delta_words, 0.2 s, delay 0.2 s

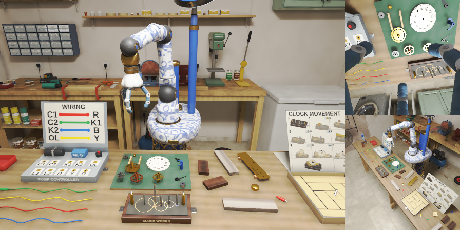R -171 326 907, 1 100 0, 74 0 -67, 90, tips 0 -57 147, 44 25 147, -44 25 147. Base. Camera 651, 0 38 93, 100 0 0

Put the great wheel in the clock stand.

R left 16 down 64 near 21 tipnear 1 cw 11 tipleft 1 close 33t500514499i482490486m518490486 B500500500
